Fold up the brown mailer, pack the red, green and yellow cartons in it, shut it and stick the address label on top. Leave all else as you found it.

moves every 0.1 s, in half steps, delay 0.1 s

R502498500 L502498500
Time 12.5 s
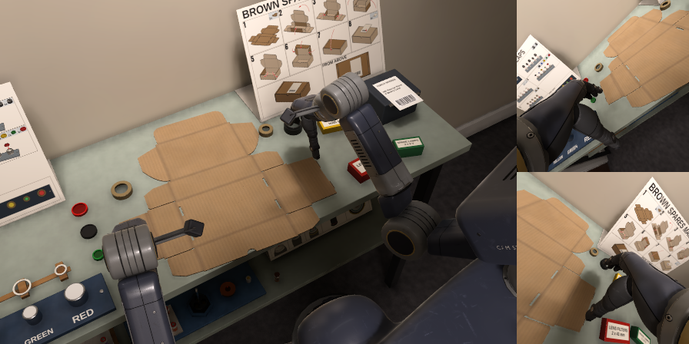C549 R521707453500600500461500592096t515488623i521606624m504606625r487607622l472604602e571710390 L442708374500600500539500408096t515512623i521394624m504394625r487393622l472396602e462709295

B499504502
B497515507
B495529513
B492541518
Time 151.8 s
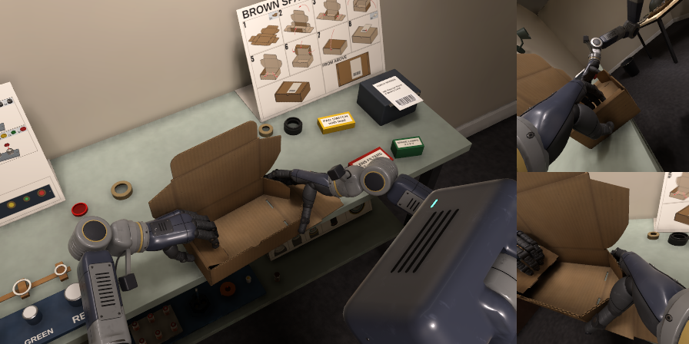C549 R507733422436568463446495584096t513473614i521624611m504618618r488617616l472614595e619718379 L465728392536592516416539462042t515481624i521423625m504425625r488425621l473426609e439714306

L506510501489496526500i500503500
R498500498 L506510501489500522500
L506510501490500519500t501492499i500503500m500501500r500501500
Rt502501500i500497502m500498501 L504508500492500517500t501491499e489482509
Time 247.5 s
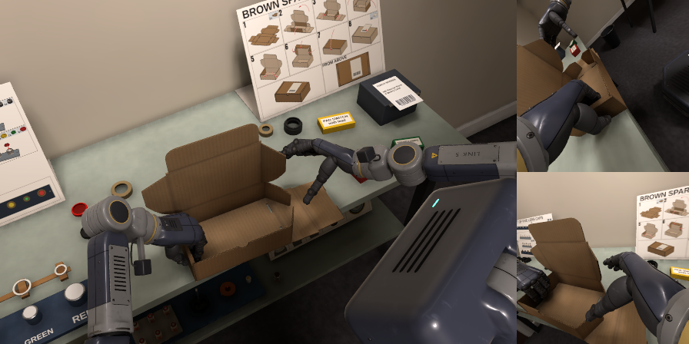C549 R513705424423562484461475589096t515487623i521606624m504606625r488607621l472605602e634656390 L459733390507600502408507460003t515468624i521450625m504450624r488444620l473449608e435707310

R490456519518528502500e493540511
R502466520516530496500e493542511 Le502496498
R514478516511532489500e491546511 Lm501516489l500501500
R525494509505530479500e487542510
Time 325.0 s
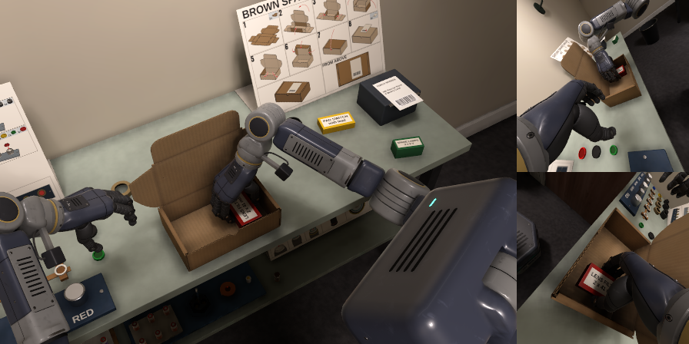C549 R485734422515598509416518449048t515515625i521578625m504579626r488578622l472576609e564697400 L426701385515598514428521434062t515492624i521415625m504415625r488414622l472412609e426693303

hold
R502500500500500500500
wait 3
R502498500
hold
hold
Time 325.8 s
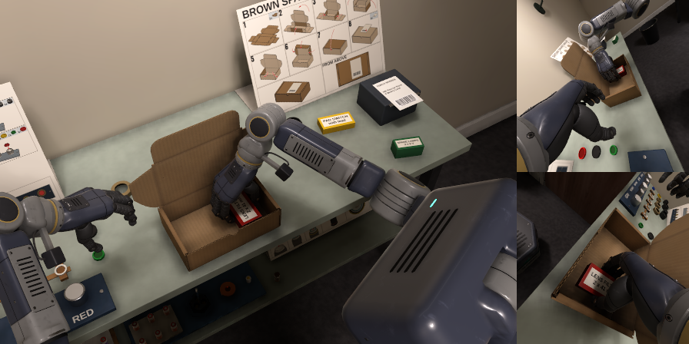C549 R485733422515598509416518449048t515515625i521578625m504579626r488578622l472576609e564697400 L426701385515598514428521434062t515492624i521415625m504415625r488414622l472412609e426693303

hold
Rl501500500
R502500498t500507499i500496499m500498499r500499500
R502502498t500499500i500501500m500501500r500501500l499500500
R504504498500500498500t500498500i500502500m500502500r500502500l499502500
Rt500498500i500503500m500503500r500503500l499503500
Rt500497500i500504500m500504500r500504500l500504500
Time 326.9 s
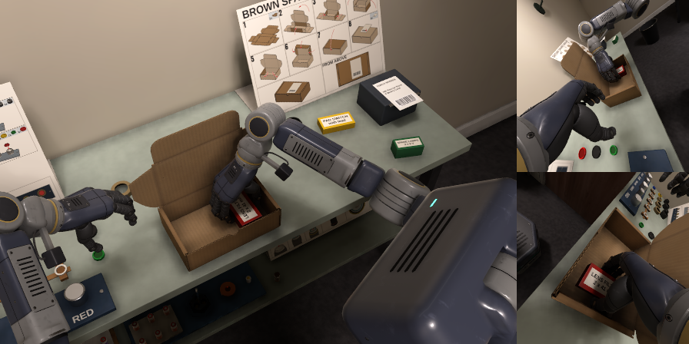C549 R485733422515598509416518449056t515510625i521581626m504583626r488583622l472580610e564697400 L426701385515598514428521434062t515492624i521415625m504415625r488414622l472412609e426693303

Ri501506500
R502502498
Ri500506499m500503500
R502488498
R502466498i500504500
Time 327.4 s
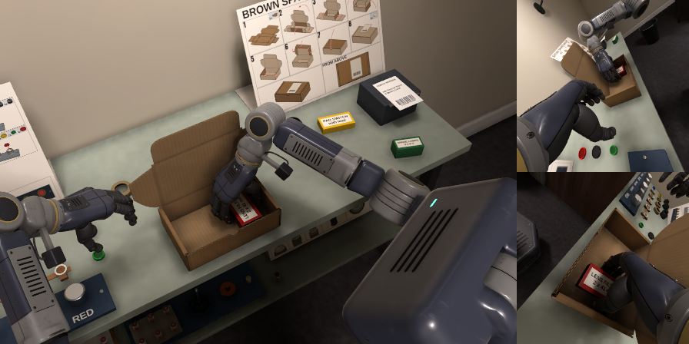C549 R485733422516598509416518449060t515510625i521586625m504585626r488583622l472580610e564697401 L426701386515598514428521434062t515492624i521415625m504415625r488414622l472412609e426693303

R500442496i500498500m500499500r500501500l500505500
R499428492i500496500m500498500
R503422494500502502500t500501500m500497500
R507422495500506502500l501501500
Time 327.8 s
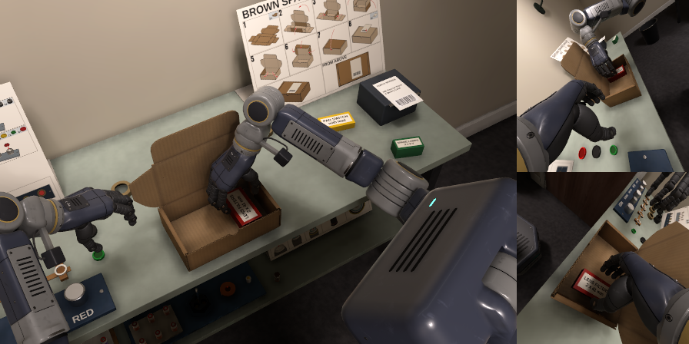C549 R485718421515598509416518449059t515510625i521584625m504584626r488584622l472585609e562690402 L426701385515598514428521434062t515492624i521415625m504415625r488414622l472412609e426693303

R529440508500518504500
R560466529503532508500e562508514
R586486544503542510500
R599496550503550512500
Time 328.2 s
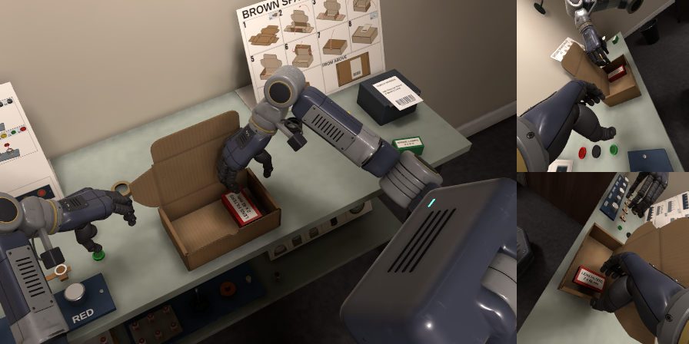C549 R493709425513599509407515465057t515511625i521583625m504583626r488584622l473586610e569690405 L426701385516598514428521434062t515492624i521415625m504415625r488414622l472412609e426693303

R599500552506552513500
R599502552506552513500
R599502552505552511500e580536478
R599502552505552511500e573532475
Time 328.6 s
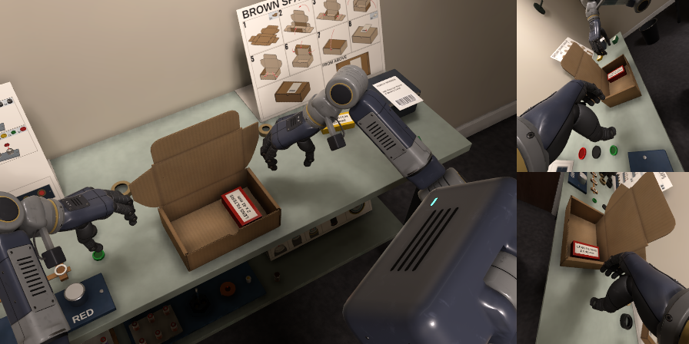C549 R518710438505599509401504510057t515511625i521583625m504583626r488584622l473586610e594702401 L426701385515598514428521434062t515492624i521415625m504415625r488414622l472412609e426693303

R599502552503552512500e563532470
R599500552503552512500e554530467
R588500557505552511500
R571502568505552511500
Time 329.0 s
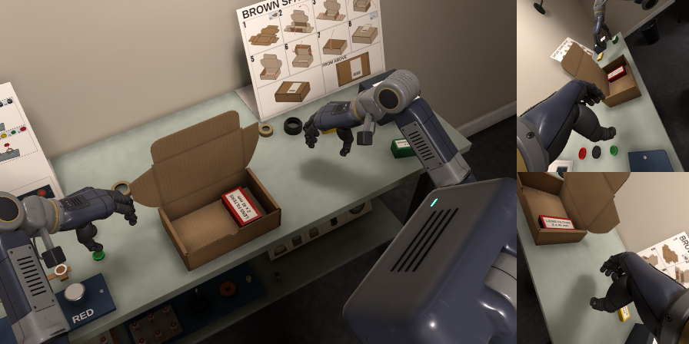C549 R539710451499599511413494549057t515511625i521583625m504583626r488584622l473586610e606709394 L426701386515598514428521434062t515492624i521415625m504415625r488414622l472412609e426693303

R547500583505552511500
R522500596505552511500
R509500604507552511500
R503500606507552511500
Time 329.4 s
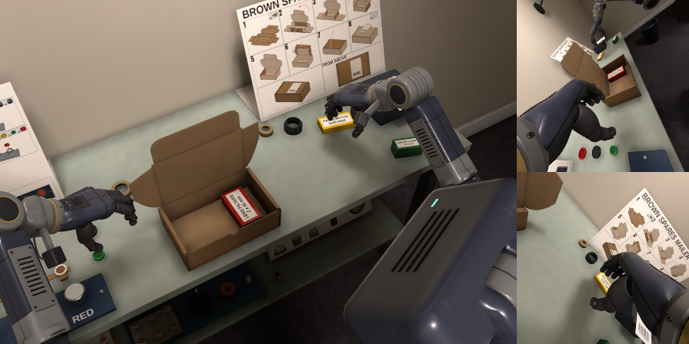C549 R545710472496599516440485579057t515511625i521583625m504583626r488584622l473586610e604708395 L426701386515598514428521434062t515492624i521415625m504415625r488414622l472412609e426693303

R502502593507552511500e469478522
R501512568507550511500e471488514
R499512540505534509500
R498506514502514504500
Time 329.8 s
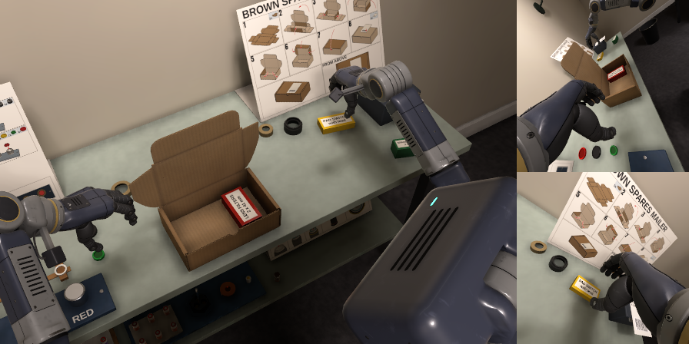C549 R546712488494598520470479593057t515511625i521583625m504583626r488584622l473586610e600705398 L426701386515598514428521434062t515492624i521415625m504415625r488414622l472412609e426693303

hold
R498498498502500500500
hold
hold
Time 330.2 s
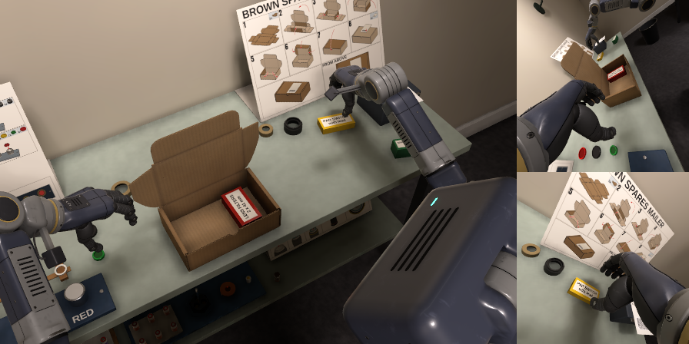C549 R546713489494597522473477594057t515511625i521583625m504583626r488584622l473586610e598705398 L426701386515598514428521434062t515492624i521415625m504415625r488414622l472412609e426693303

hold
hold
R500500498
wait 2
R500502498i500499501m500499500r500499500
R499524504496500499500t500503499i500498500r500498500l500498500
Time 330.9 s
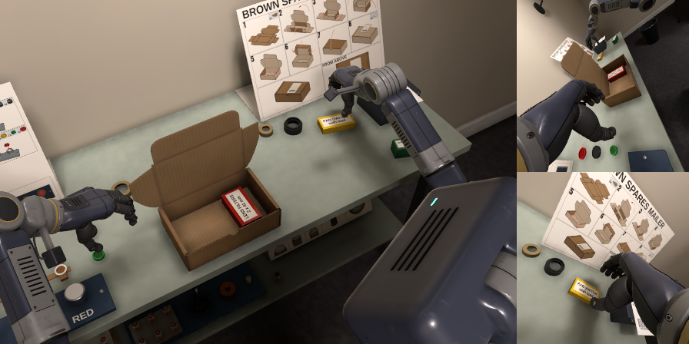C549 R545713489494597522473477594057t515511625i521583625m504583626r488584622l473586610e598705398 L426701386515598514428521434062t515492624i521415625m504415625r488414622l472412609e426693303

R498548512494500499500t500508499i500496500m500497499
R496558517494498499500t500502500i500499500m500498500
R498558514494498497500t500498501m499500500
R499550510496500499500
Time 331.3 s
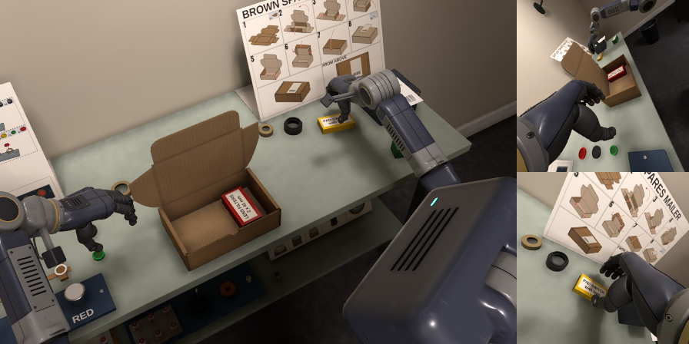C549 R545723492495598517472482594050t515515624i521581626m504580625r488582622l473584610e596706398 L426701386515598514428521434062t515492624i521415625m504415625r488414622l472412609e426693303

R497542506498500500500t500498500
R499536504
R500530504
R500518502
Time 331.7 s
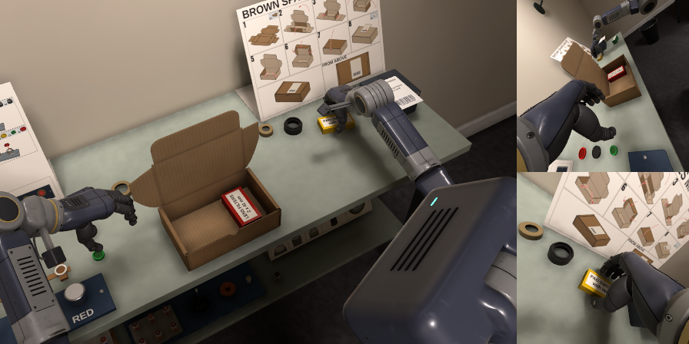C549 R544734494495599515472484595054t515512624i521581626m504581625r488582622l473584610e594708397 L426701386515598514428521434062t515492624i521415625m504415625r488414622l472412609e426693303

hold
hold
Rt500504500i500496500m500496500r500496500l500497500
Rt500505500i500495500m500495500r500495500
Ri500495500m500495500r500495500l500497500
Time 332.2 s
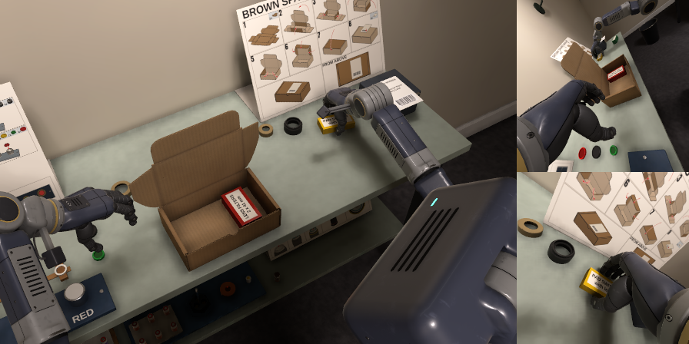C549 R544734494495599515472484595051t515513624i521579626m504579626r488580622l473582610e594709397 L426701385515598514428521434062t515492624i521415625m504415625r488414622l472412609e426693303

Rt500505500i500494500m500495500r500495500l500497500
Rt500504500i500494500m500495500r500494500l500497500
Rt500499500i500494500m500495500r500494500l500497500
Rt500503500i500498500m500499500r500497500l500493500
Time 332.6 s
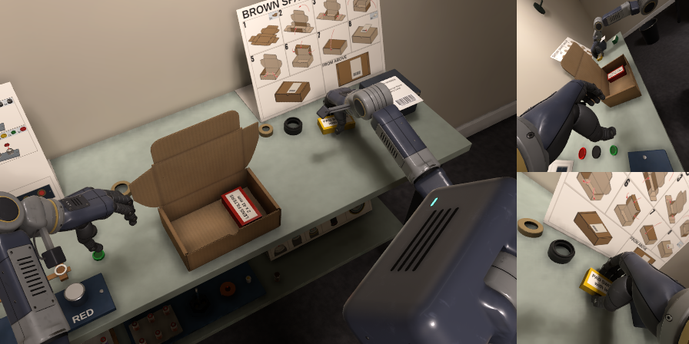C549 R544734494495599515472484595043t515516625i521574626m504574626r488574622l473578610e594709397 L426701386515598514428521434062t515492624i521415625m504415625r488414622l472412609e426693303

Rt501509499i500496499m501499499l500493500
Rt501516498i499494499m501499499r500498499
Rt501517497i499493498m500498499
Rt501517497i500492498m500496499l500498500
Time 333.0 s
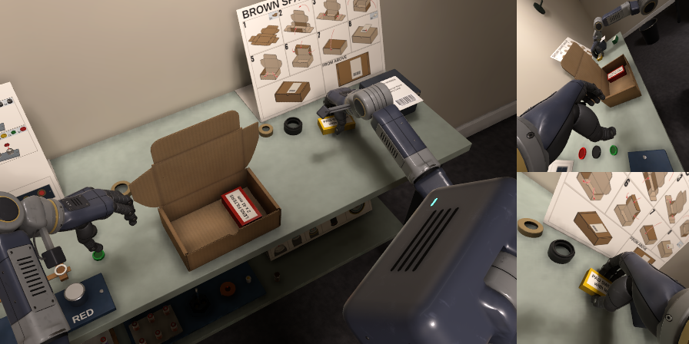C549 R544734494495599515472484595041t515517624i521573626m504573625r488573622l473571610e594709397 L426701385515598514428521434062t515492624i521415625m504415625r488414622l472412609e426693303

Rt500516497i500491498
hold
hold
R503462492
R504424487e510474517
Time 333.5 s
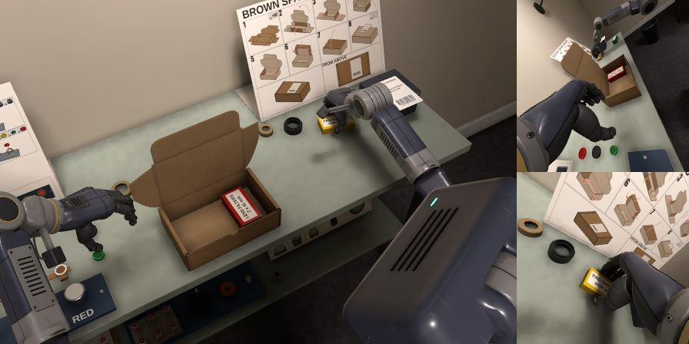C549 R544734494495599515472484595041t516518624i521573625m504573625r487573622l473570610e594709397 L426701386515598514428521434062t515492624i521415625m504415625r488414622l472412609e426693303

R506408485
R506414483500498500500
R503428479500490500500
R504446467500480500500
